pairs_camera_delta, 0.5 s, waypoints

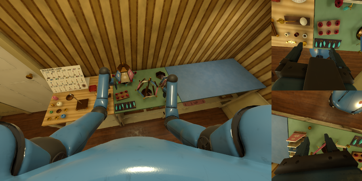R 296 40 863, 10 56 82, -84 49 -23, 51. L -240 -23 879, 0 54 84, 100 -5 3, 94. Base. Camera 983, 0 -54 -84

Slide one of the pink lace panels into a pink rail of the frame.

R: position x=+59 y=-36 z=+48 rotation rx=-4.4 ry=-13.3 rz=-33.1 grip=-24 | L: position x=+0 y=+0 z=-1
